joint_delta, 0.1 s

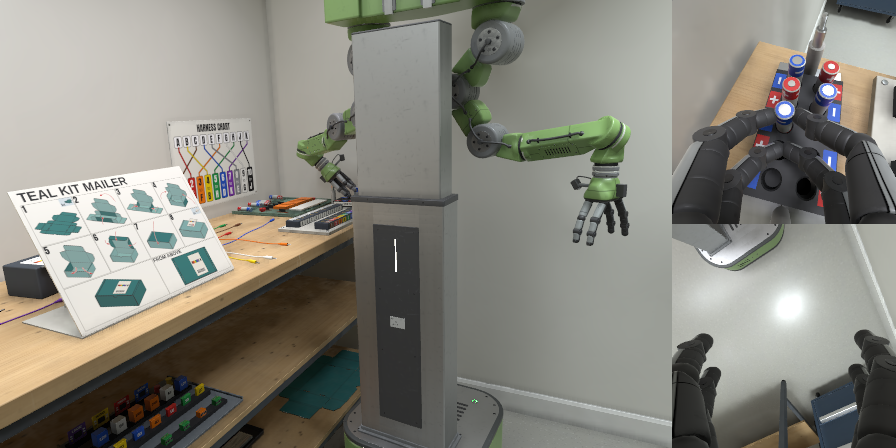R joints 98 -45 67 77 138 122 67, 40 -478 37, 0 0 -100, 89 -46 0, 126, tips 18 -74 147, 18 74 147, -18 74 147, -18 -74 147. L joints 64 3 62 15 88 -140 15, 356 458 61, 28 -65 -71, -92 -38 -1, 12, tips 18 14 146, 18 -14 146, -18 -6 145, -18 5 145. Torso joints 813. Base. Camera -1335 -569 370, 82 54 -22, 54 -84 -5

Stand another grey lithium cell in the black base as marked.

L500500500500500500500501t500501500i500499500m500499500r500501500 B500500500
